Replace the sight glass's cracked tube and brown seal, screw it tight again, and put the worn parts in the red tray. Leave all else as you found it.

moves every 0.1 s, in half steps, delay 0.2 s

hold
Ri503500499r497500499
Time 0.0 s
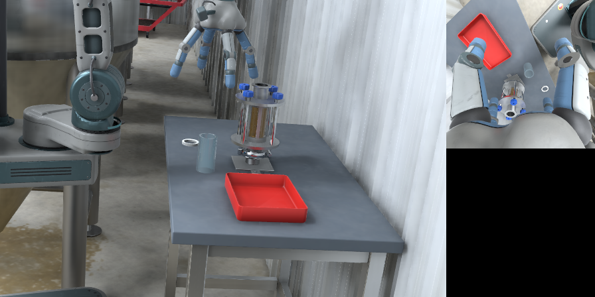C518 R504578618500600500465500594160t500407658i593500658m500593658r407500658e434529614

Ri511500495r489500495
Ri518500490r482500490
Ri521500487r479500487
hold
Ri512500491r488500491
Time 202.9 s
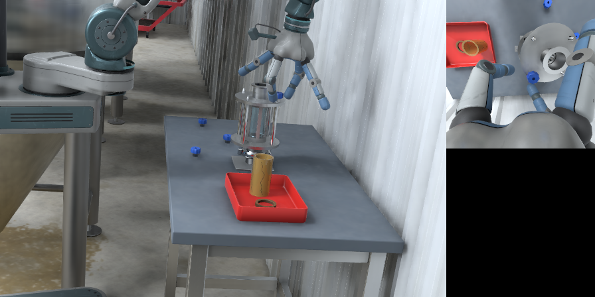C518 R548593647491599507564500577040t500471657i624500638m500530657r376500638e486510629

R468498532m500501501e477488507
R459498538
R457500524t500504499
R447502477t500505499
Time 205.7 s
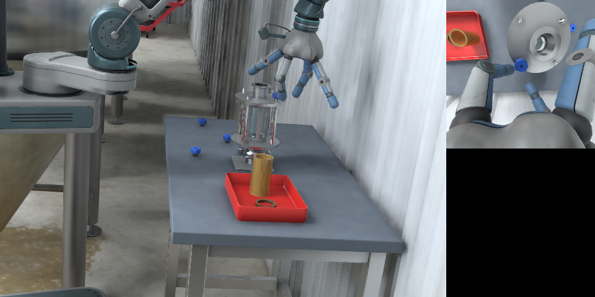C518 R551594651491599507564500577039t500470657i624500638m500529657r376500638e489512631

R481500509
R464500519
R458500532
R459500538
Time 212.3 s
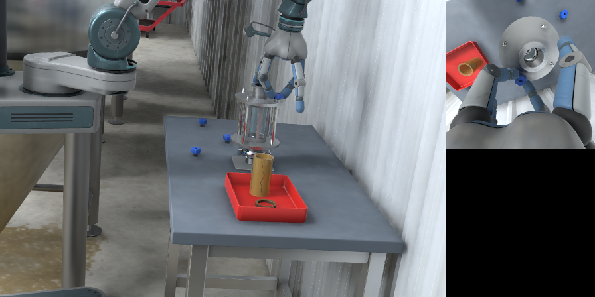C518 R544594651495599510588500547018t500483656i597500656m500520657r403500656e481506630

hold
hold
hold
Rt500513493m500477487
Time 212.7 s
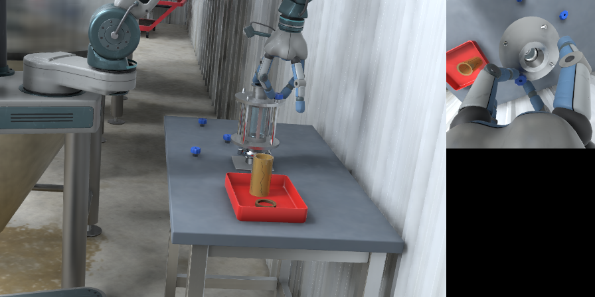C518 R544594651495599510587500550019t500482656i597500656m500520657r403500656e481506630

Rt500499500m500499500
Rt500498500m500502500
Rt500497500m500504500
Rt500492500i508500496m500508499r492500496
R500500500t500490501i517500490m500508500r486500492
Rt500493501i518500489m500505500r481500488
Ri517500488r483500489
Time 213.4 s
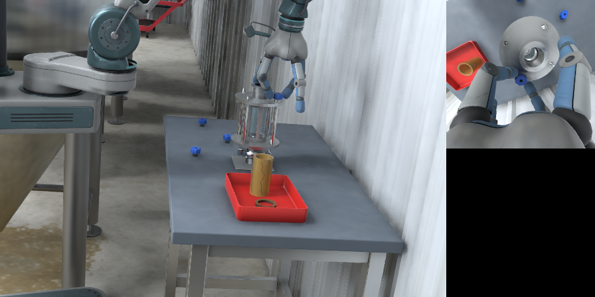C518 R544594651495599510587500549032t500476657i601500654m500526657r399500654e481506630

R500492500496500499500i512500491r488500491
R498476500491500495500r492500494
R497458504489498493500i504500496
R495442509487494492500i502500498r498500498
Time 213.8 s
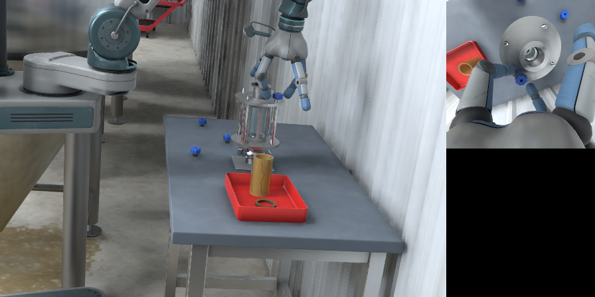C518 R544593651495600508587500549040t500471657i621500641m500530657r379500641e480505630

R491436521489490493500
R481440539496486497500r499500499
R469454559498484500500
R460472578498482500500
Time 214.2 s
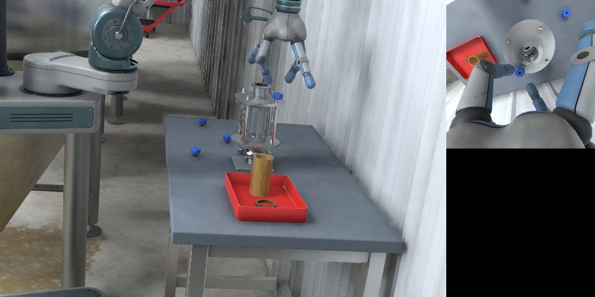C518 R542581654500600500584499554040t500471657i623500638m500530657r377500639e473502634

R453486591500480500500
R450494597500480502500
R452504595500480502500
R454516593500480500500
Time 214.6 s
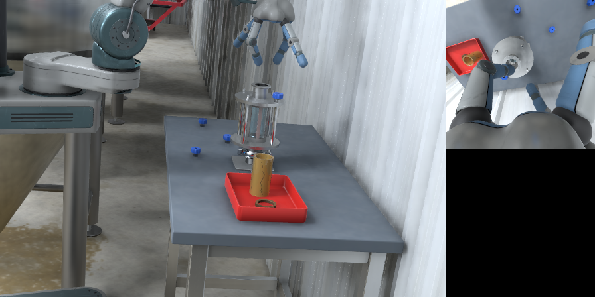C518 R534576670501600500576499564040t500471657i624500638m500530657r376500639e469500640

R457532584500480500500
R463552571500482500500
R471574558500482502500
R476588548502480502500
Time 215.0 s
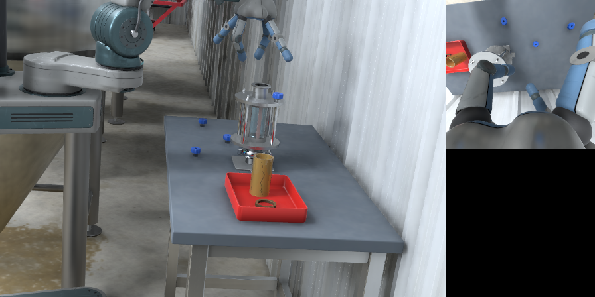C518 R524581689500600500567500575040t500471657i624500638m500530657r376500639e468500648

R481596537502482500500
R484602530502486500500e526526531
R489604524e530530532
R492606515e531530534
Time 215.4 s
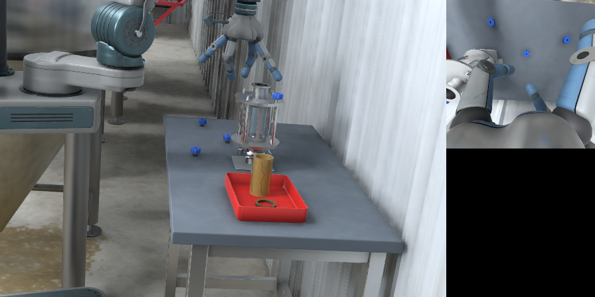C518 R520599698500600500556500583040t500471657i624500638m500530657r376500639e472504656

R495600509e531530534
R497590506e530534532
R500574502e525530525
R500556500e520528517
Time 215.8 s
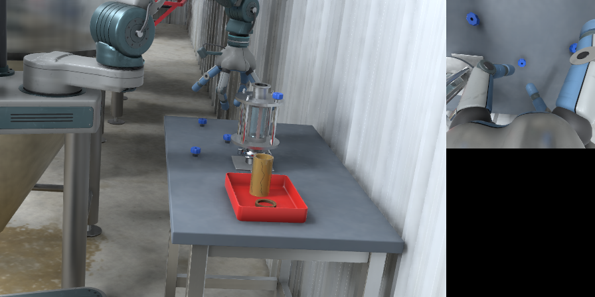C518 R518621702499600500555500584040t500471657i624500638m500530657r376500639e479511663

R500536500
hold
hold
hold
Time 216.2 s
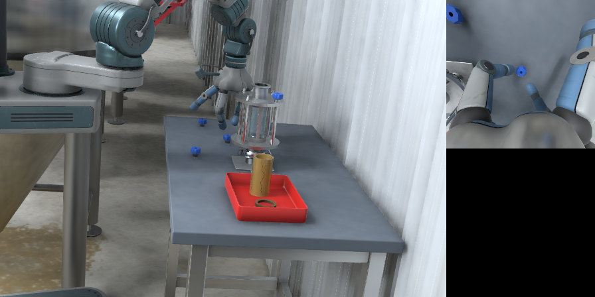C518 R518631702500600500555500584040t500471657i624500638m500530657r376500639e482515666

hold
R500500500
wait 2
R500510500
R500522502
R500532502
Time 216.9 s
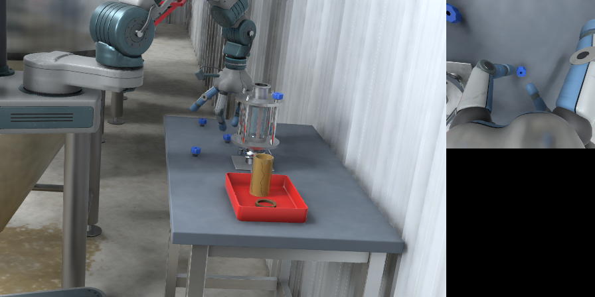C518 R518631702500600500555500584040t500471657i624500638m500530657r376500639e482515666

R500534500
R500528500
R500520500
R500510500
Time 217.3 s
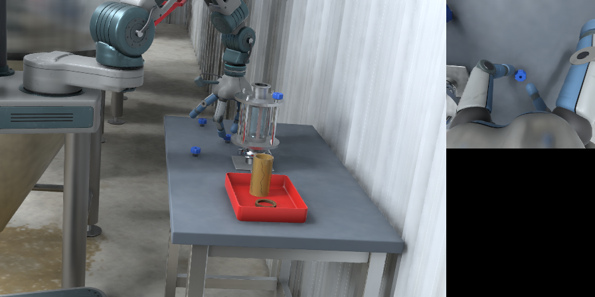C518 R518638702500600500555500584040t500471657i624500638m500530657r376500639e485519669

hold
hold
Rt500505500m500496500
hold
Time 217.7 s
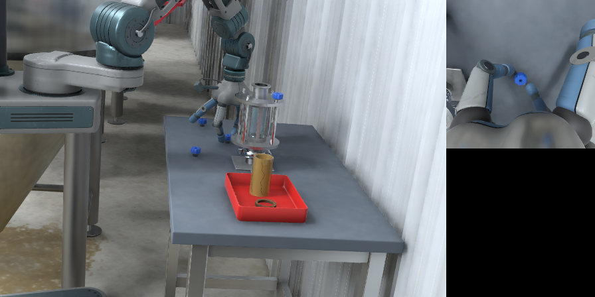C518 R518640702500600500555500584040t500471657i624500638m500530657r376500639e485519669

Rt500505500m500496500
Rt500505500m500496500
Rt500505500m500496500
Rt500505500m500496500
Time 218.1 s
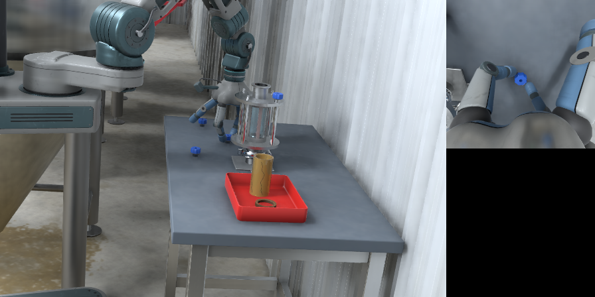C518 R518640702500600500555500584029t500477657i624500638m500525657r376500639e485519669

Rt500505500m500496500
Rt500501500m500498500
Rt500503498i499500501m500494497
Rt500507496i496500504m500488494r503500503
Rt500510495i493500506m500485493r507500506
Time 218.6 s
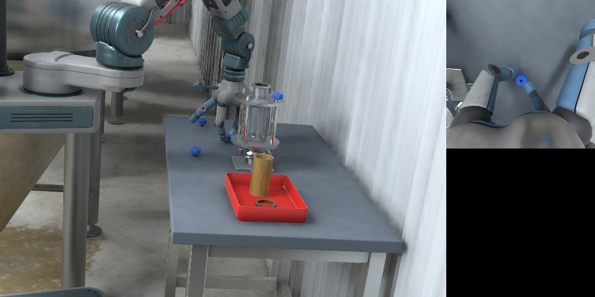C518 R518640702500600500555500584022t500481658i624500638m500523658r376500639e485519669

R500490500m500486493r507500506
R500476500500498500500i493500505r507500506
R500456498500496500500i493500505m500486493r507500505
R500438498500496500500i493500505r507500505
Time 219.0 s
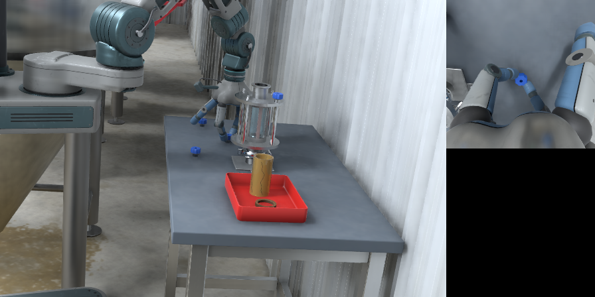C518 R518638702500600500555500584020t500482657i617500644m500521657r383500644e484518668

R501420496500494500500i493500505r506500504
R503408492500492500500i493500505r507500505
R502400486498490500500i493500504r506500504
R503398479498490500500i493500504r504500502
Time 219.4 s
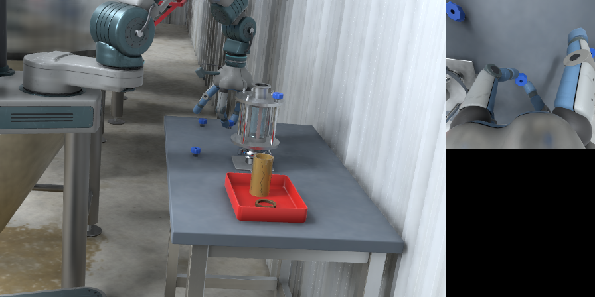C518 R518624702500600501552499586020t500482657i609500650m500521657r390500650e479510662

R504398471500490500500r499500500
R507400463500490500500i495500503r501500500
R508404453498490500500
R511412444498490502500
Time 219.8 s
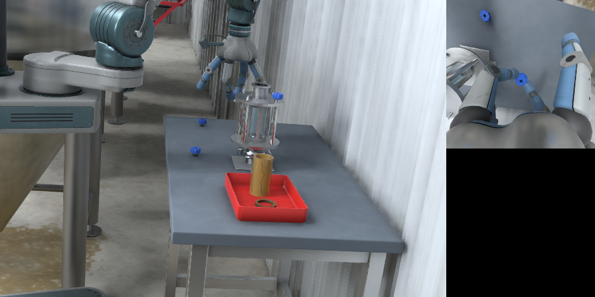C518 R519603697501600501545499589020t500482657i602500654m500521657r394500652e471503652

R513424430i499500500r503500502
R515438417500496500500r505500502
R515462415
R512486422i499500500r502500501
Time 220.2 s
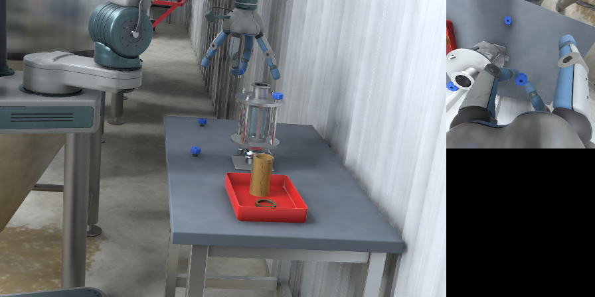C518 R521586684500600501540499592020t500482657i599500656m500521657r397500654e465499641

R511514442r503500501
R507530461
R504538481
R501532494
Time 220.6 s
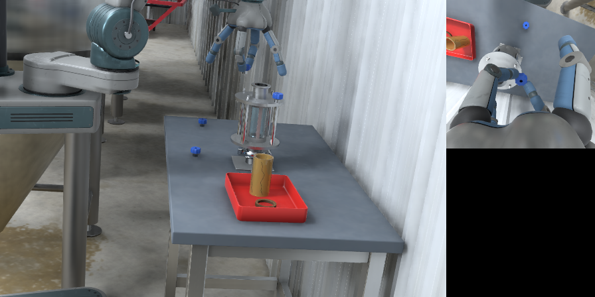C518 R523584669500600501539499592020t500482657i598500655m500521657r402500655e463498635

R500520500
hold
hold
hold
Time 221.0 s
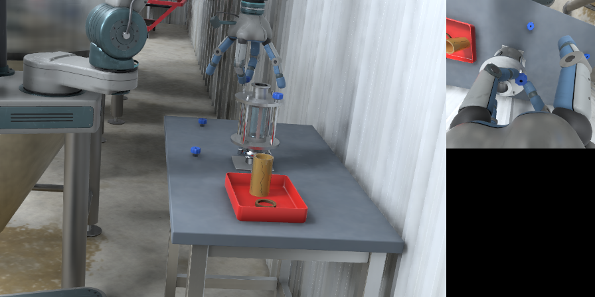C518 R524590668500600500539499592020t500482657i598500656m500521657r403500656e464499635

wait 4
R500504500
R498506498
R498508498
R500506500
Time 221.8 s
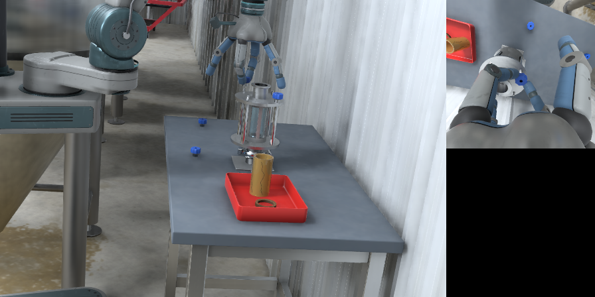C518 R524590668500600500539499592020t500482657i598500656m500521657r403500656e464499635

R500508500
R500508500
R500508500
R500506500
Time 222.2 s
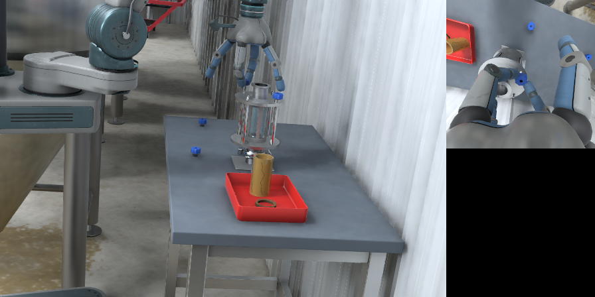C518 R523592668500600500539500592020t500482657i598500656m500521657r403500656e465499635

R500508500
R500506500
hold
hold
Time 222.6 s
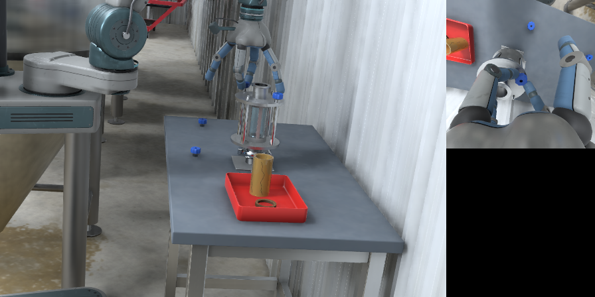C518 R524594668501600500539499592020t500482657i598500656m500521657r403500656e465499636

Rt500504498m500493497
Rt500501500m500501500
Rt500498500m500502500
Rt500496500m500504500
Rt500490500i508500496m500508500r492500496
Rt500490500i517500490r486500492
R500500500t500494500i518500489m500504500r481500488
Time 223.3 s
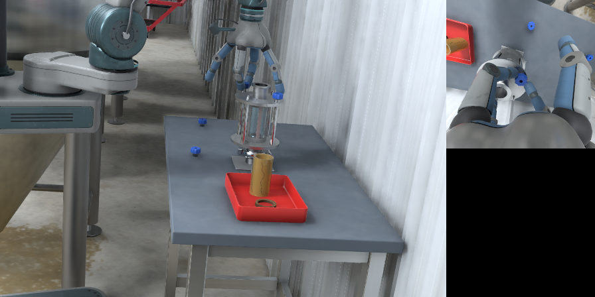C518 R523594668500600500539500592030t500477657i599500655m500526657r402500655e465499636

Ri516500489r483500489
R496500503498506498500i511500491r488500491
R491498509495516493500i507500494r493500494
R483496512494522487500i504500496r495500496
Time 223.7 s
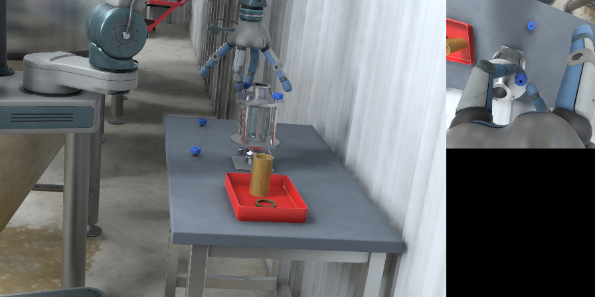C518 R523594668501600500541500591040t500471657i619500642m500530657r381500642e465499636

R477496511492526485500i503500498
R470498502492526487500
R466500490490526487500
R483500478493520491500
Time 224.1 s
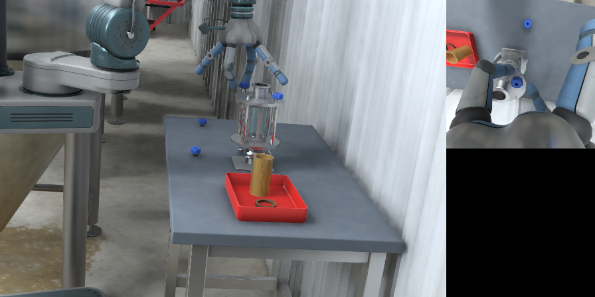C518 R519593670510599494556500583040t500471657i624500638m500530657r376500638e459497637

R515500476496510497500e505504493
R537502473
R541502460m500499500
R545502476500502500500m500494499
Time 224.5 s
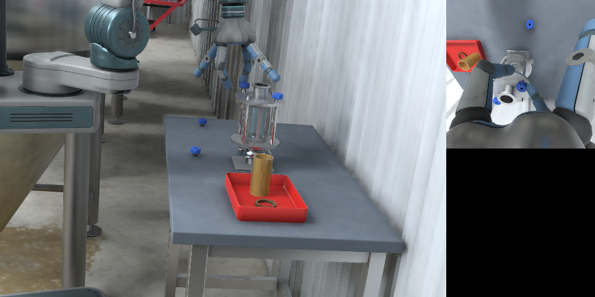C518 R520593666513599490563500578044t500471657i624500638m500534658r376500638e458497636

R554500525m500492499
R540500557
R499502551m500499500
R468500532
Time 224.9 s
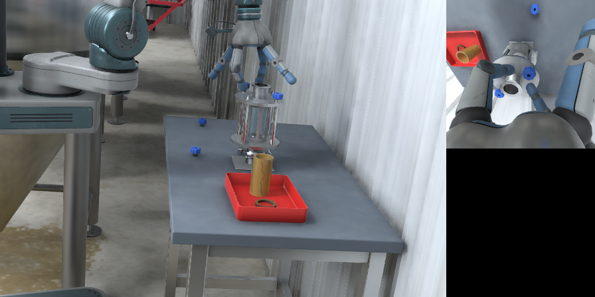C518 R529594668513599490563500577039t500471657i624500638m500529657r376500638e465500641

R459498540m500501500
R457500524t500505499
R446500475t500506499
R460500441t500502500
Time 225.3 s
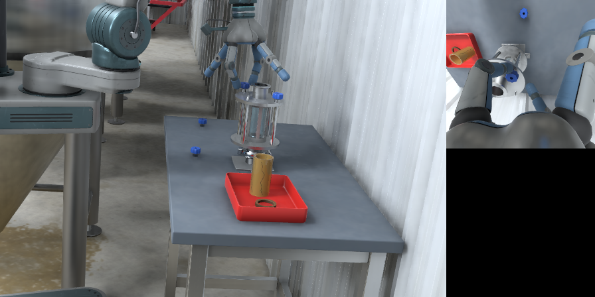C518 R522594674513599489563500577041t500469658i624500638m500529658r376500638e462498642

R499500448
R532502468t500499500
R543502462
R545502476m500495499
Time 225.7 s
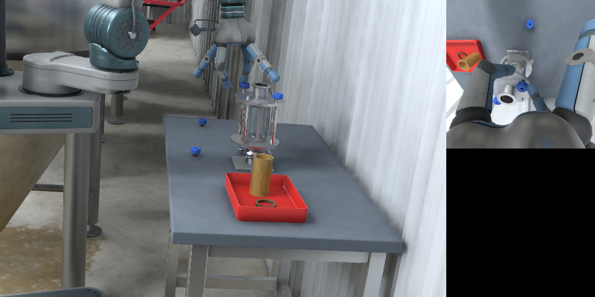C518 R520593666514599490562499578043t500471658i624500638m500534658r376500638e458497636

R553500523m500492498
R540500559
R501502550m500499500
R468498532
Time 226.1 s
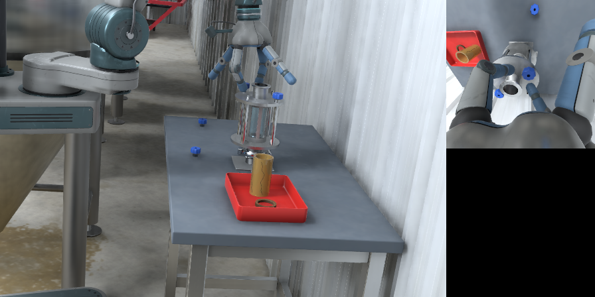C518 R529594668513599490563500577039t500471657i624500638m500529657r376500638e465499641

R457498540
R457500524t500505499
R448500475t500506498
R460500441
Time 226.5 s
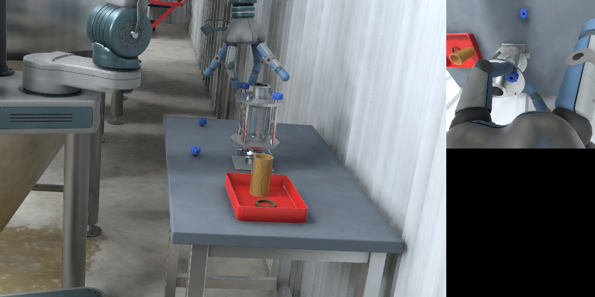C518 R522594675513599489563500578041t500469658i624500638m500529658r376500638e462498642

R499500448t500499500
R532502466
R543502460
R545502476
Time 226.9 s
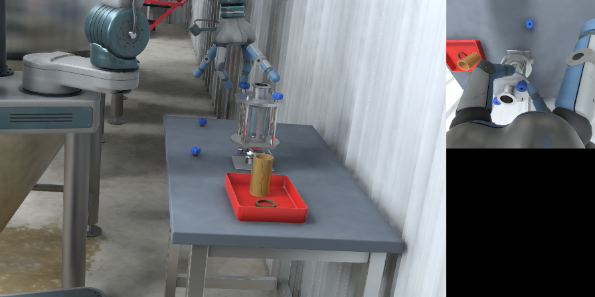C518 R520593666514599490562499578044t500471657i624500638m500534659r376500638e458497636

R554500525m500492497
R540502559m500495498
R499502551m500499499
R468498532
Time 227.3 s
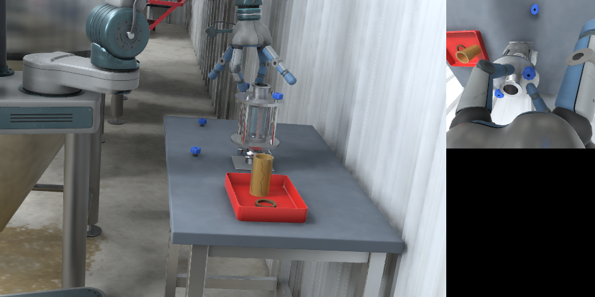C518 R529594668513599490563500577040t500470657i624500638m500529657r376500638e465499641

R459498540t500504499
R457500524m500501501
R446500475t500506498e462490457
R460500441t500503499
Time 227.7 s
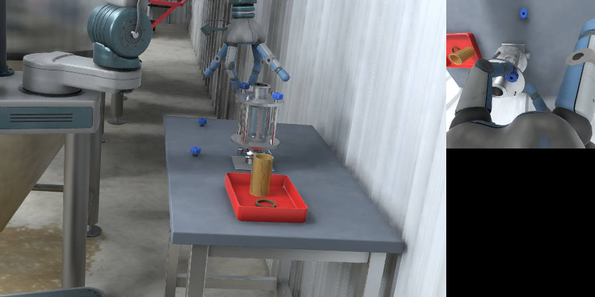C518 R522594675513599489563500577041t500469658i624500638m500529657r376500638e462498642

R499498446t500500501
R532502468t500499501
R543502462m500498499
R545502476m500495498
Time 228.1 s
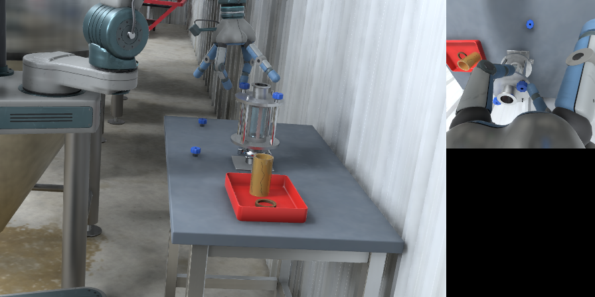C518 R520594666514599490562499578044t500471658i624500638m500534659r376500638e458497635

R553500523m500492498
R540500559
R501502550m500499500
R468500532
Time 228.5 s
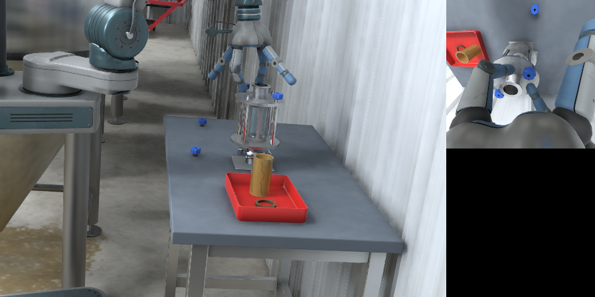C518 R529594668513599490563500577039t500471658i624500638m500529657r376500638e465500641

R459498540
R455500524t500505498
R446500475
R460500441
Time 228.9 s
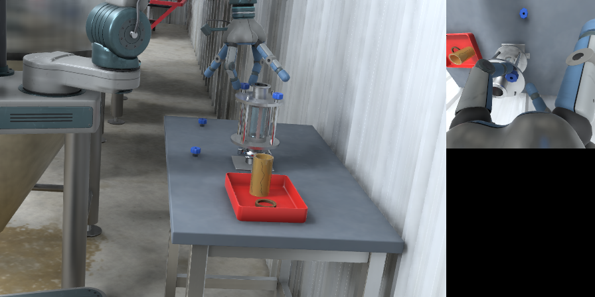C518 R522594674513599489563500577041t500469658i624500638m500529657r376500638e462498642

R501500447t500499500
R534502465t500499500
R541502462
R543502476m500495499
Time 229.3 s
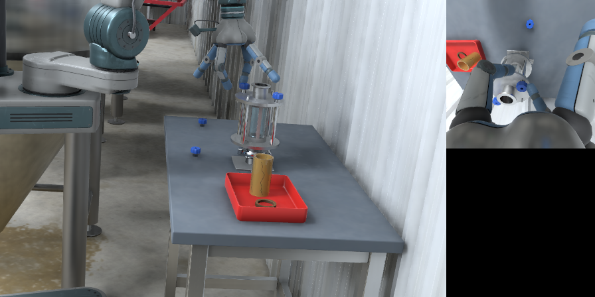C518 R520594666514599490562499578044t500471657i624500638m500534659r376500638e458497636

R553500523m500492498
R540500559
R501502550m500499499
R468498532m500501500
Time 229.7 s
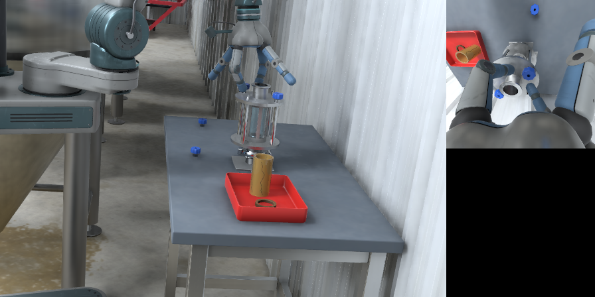C518 R529594668513599490563500577039t500470657i624500638m500529657r376500638e465499641

R459498540
R457500524t500505499
R446500475t500506499
R460500441
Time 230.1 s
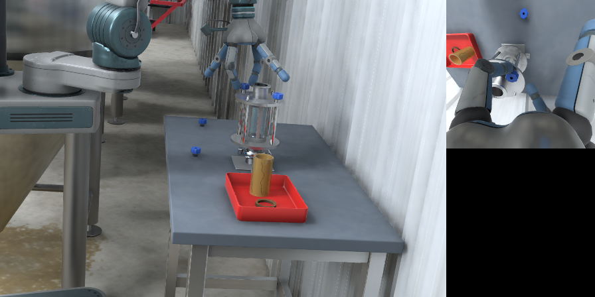C518 R522594675513599489563500578041t500469658i624500638m500529657r376500638e462498642

R499500448t500500501
R532502466t500499500
R541502460
R545502476m500495499
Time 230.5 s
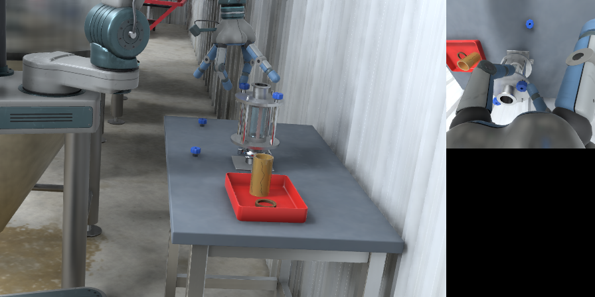C518 R520594666514599490562499578044t500471658i624500638m500534658r376500638e458497636

R554502525m500491498
R540502559e542518541
R501500550m500499500
R468498530
